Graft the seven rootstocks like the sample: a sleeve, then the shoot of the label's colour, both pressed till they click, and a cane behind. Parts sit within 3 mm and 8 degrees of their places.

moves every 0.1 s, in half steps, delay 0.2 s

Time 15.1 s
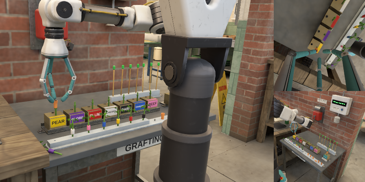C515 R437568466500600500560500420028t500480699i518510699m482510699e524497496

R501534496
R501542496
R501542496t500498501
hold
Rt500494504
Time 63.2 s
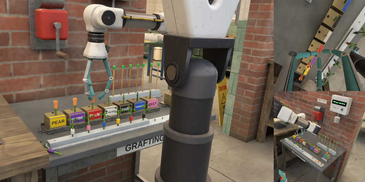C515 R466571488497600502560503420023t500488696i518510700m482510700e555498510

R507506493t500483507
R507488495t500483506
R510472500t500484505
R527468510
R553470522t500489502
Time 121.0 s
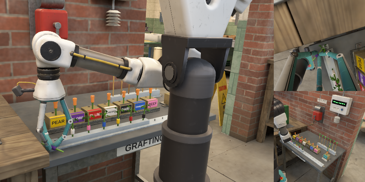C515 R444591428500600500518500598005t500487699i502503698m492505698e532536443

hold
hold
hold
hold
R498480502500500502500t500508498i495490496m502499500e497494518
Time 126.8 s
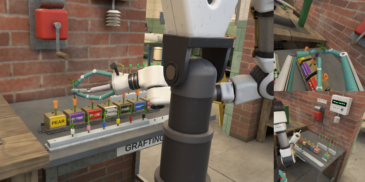C515 R451564481405524519520502598026t500480700i516509699m483510700e608540452

R517494495t500502500
R536494491
R551494488
R555492486504498501500
R547494487522486503500
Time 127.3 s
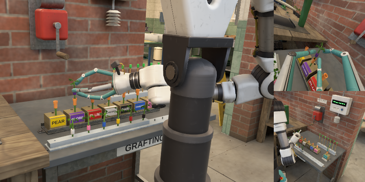C515 R453563481405524519520502598028t500479700i518510700m482510700e610539451

R534494491542474504500
R521494493560464505500
R513492492570460505500
R507490491576462506500
R504488490578464506500
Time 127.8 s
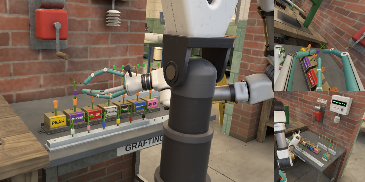C515 R461562479403519513510486598028t500480700i518510700m482510700e618537447

R502488490578466504500
R500488490581468502500
R499488492581470502500
R497488491581472500500
R497488491581474498500
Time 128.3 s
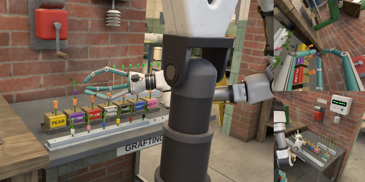C515 R462559476401514498490439579028t500480700i518510700m482510700e617537448

R497488493582474496500e503486547
R497486493582472495500e505480559
R495486491580472492500
R495484491580470490500
R495484491579470488500
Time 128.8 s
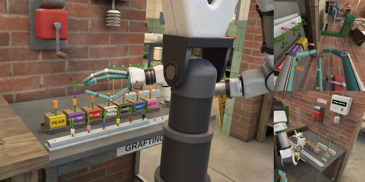C515 R462558474402519488478408532028t500480700i518510700m482510700e617535455

R495484491579468486500
R493484491577466484500
R493484491576464481500e480454592
R493484491574462479500
R493484493574458477500
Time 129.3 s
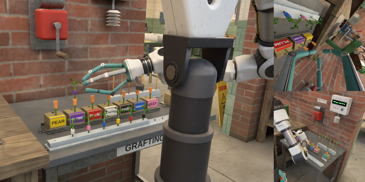C515 R462556473407532483471406482028t500480700i518510700m482510700e617526474

R493484493573456475500
R491484495569454472500
R491484493567454470500
R491482493563450469500
R489482490562448467500
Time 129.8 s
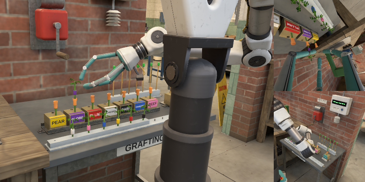C515 R461555471419555481473436428028t500480700i518510700m482510700e608520489

R489482490558446465500
R488484488555444462500e377440572
R488484488551442459500
R487484490547440457500
R488484488543440456500
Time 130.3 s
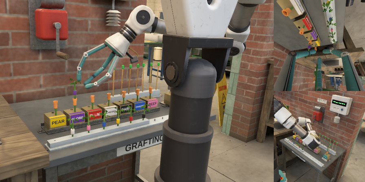C515 R461553470440578484493475404028t500480700i518510700m482510700e589512503

R486484488540438454500
R486484486536438453500
R484484485532438450500
R484486485528440450500
R484486483522446453500
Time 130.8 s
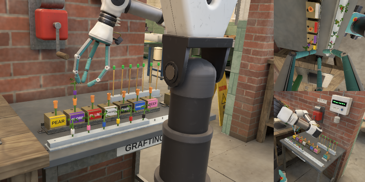C515 R460552469471595491530500405028t500480700i518510700m482510700e561499511

R485486479515462466500
R487488478
R493492483503492492500
hold
R499498494
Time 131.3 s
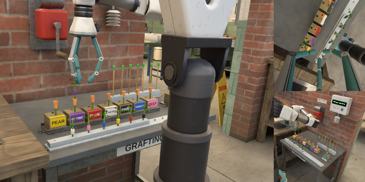C515 R459550467498600499558500419028t500480700i518510700m482510700e537488509

hold
hold
hold
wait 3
R498488498
R495478503
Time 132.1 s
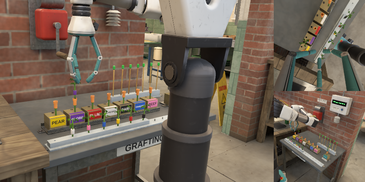C515 R459550465500600500560500420028t500480700i518510700m482510700e536488508

R482476522
R471484544
R458500562
R454514572
R460526563
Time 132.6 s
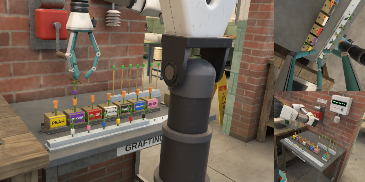C515 R456547469500600500560500420028t500480700i518510700m482510700e535486509

R470532548
R482542527
R490550511
R496550501
R498540498
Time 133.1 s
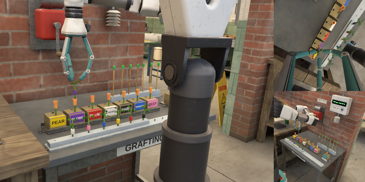C515 R450553480500600500560499420028t500480700i518510700m482510700e534485508

R500526498
hold
hold
hold
hold
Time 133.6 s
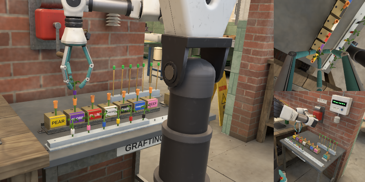C515 R449559480500600500560500420028t500480700i518510700m482510700e534488507

R498512498t500504500i497499500m503498500
R498524498t500506500i496498500m504497500
R498532498t500506500i496498500m504497500
R498530498t500506500i496497500m505498500
Rt500506500i496497500m505498500
R501510496t500506500i496497500m505498500
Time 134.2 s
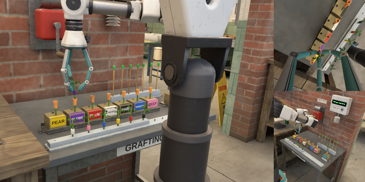C515 R449563480500600500560500420019t500485700i515509700m486508700e534490506

Rt500506500i495498500m504497500
Rt500502500i499500500m501499500
Rt500505497i494497497m506496497
Rt500509496i489494495m511494495
Rt500512495i486492494m514492494
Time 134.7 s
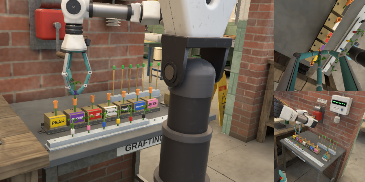C515 R449565480500600500560500420009t500491701i511506700m490506700e535491506

hold
hold
R500510498t500516494i480488491m521488491
R500520498t500521491i474485487m526485486
R500526498m527485486
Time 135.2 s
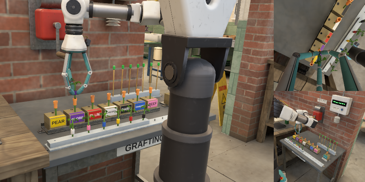C515 R449565480500600500560500420007t500492699i510506699m491505699e535491506

R500528498i473486487m526486487
hold
hold
R501514496
R501504496
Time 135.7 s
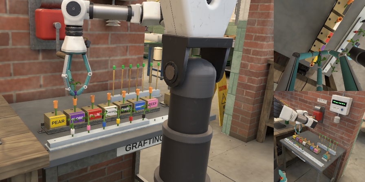C515 R449566480500600500560500420005t500493698i510505698m492505698e535491506

R501498496
R501494496
hold
hold
hold
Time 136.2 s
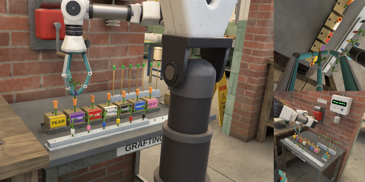C515 R449566480500600500560500420005t500493698i510505698m492505698e534491506

Rt500511496i486492494m513492494
R501498496t500501500i499500500m501500500
Rt500499500i501500500m499501500
Rt500499500i501501500m499501500
Rt500499500i501501500m499501500
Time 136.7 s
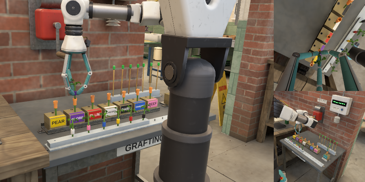C515 R449566480500600500560500420008t500492699i511505699m491506699e535491506

R500498498t500498499i502502500m498501500
R500496498t500490499i506504500m493504500
R499496494t500489500
R491494478
R484494461t500498501i501501501m498501501
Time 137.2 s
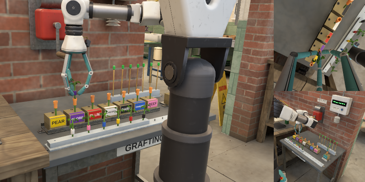C515 R449566480500600500560500420021t500484698i516508699m486509699e535491506

R479494442
R481496430
R510506423
R545516418
R581528422
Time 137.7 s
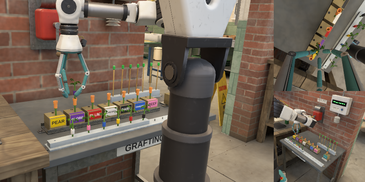C515 R447565473500600500560500420028t500479699i518510700m482511700e531491503

R600534427
R597538438
R578540451
R550548467
R525554482
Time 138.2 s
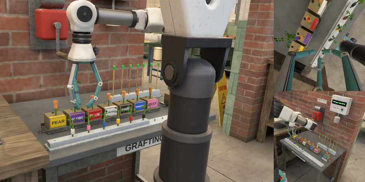C515 R462571458499600500560501420028t500479699i518510700m482511700e537497504

R509556491
R503550496
R498544500
hold
hold
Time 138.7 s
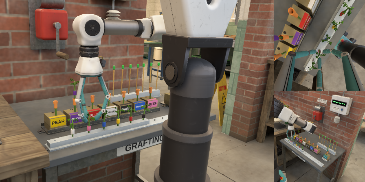C515 R467581455500600500560500420029t500479699i518510700m482511700e542503503

hold
hold
hold
hold
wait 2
R499512496t500504500i495497500m505497500
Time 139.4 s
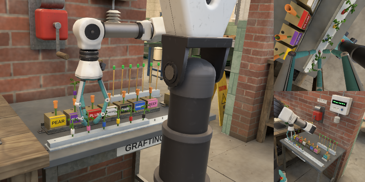C515 R467582455500600500560500420028t500479699i518510700m482511700e542504502

R499524494
R499532492t500504500i495497500m505497500
R499530494t500504500i495497500m505497500
Rt500504500i495497500m505497500
Rt500504501i495497500m505497500
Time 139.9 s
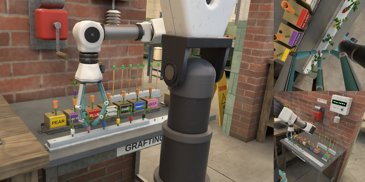C515 R467585455500600500560500420019t500483699i513508700m487508700e542505501

Rt500504501i495497500m505497500
Rt500502499i497498498m503498498
Rt500506497i492495496m508495496
Rt500508496i489494495m511493495
Rm510494496
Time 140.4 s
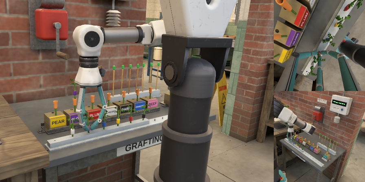C515 R467587455500600500560500420009t500487700i508505700m492505700e542506501

hold
R498494498
R498488498
R498470498
R500450498
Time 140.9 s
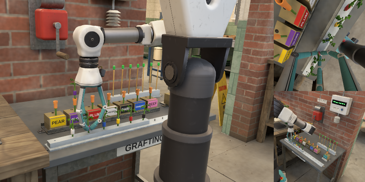C515 R467588455500600500560500420006t500488699i507505699m493505699e542506500

R502416500
R505388507
R513368520
R525364534e520446542
R543386559
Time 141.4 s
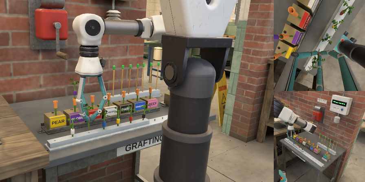C515 R467579455500600500560500420006t500488699i507505699m493505699e542502503

R560416584
R575452605
R583476618i491493496m509493496
R588490623
R588496625
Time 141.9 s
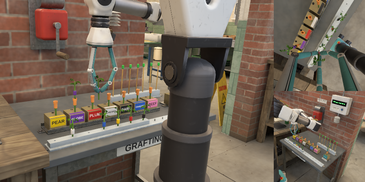C515 R475557467500600500560500420006t500488699i507504699m493505699e551492512

R588498625
R588500625
R590498625
R590498625
R590498625
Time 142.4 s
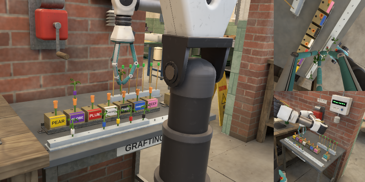C515 R492556492500600500560500420006t500488699i507504699m493504699e577486519

R588498625
R586498623
R584500620
R577504605
R563508589
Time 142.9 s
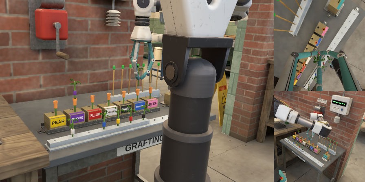C515 R509556517500600500560500420006t500488699i507504699m493504699e598481518

R543514559
R525516534
R512514514
R503508505
hold
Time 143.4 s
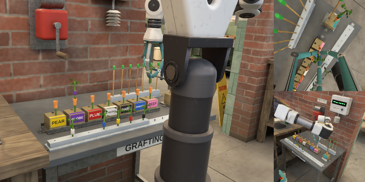C515 R521558533500600499560500420006t500488699i507504699m493504699e608478516

hold
hold
R499504494t500510497i488493495m512492495
R499512492t500517493i480488490m520488490
R500518490t500521491i475485487m525484487
R499522494i475484487m525484487
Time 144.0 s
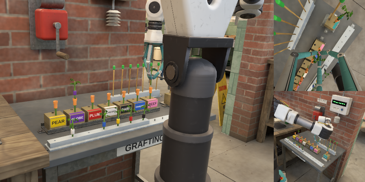C515 R522560534500600500560500420007t500488699i507504699m493504699e608478516

R501524496
R500528498m525483487
R500528498
R498526498
R498524498
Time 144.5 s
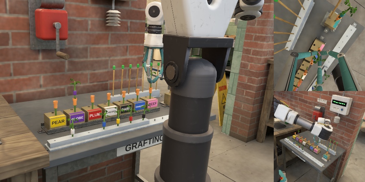C515 R522564533500600500560500420005t500489698i507504699m493505699e608480516

R499526496
R500526498t500520493i474485487m525484487
hold
R500514498
R500504498
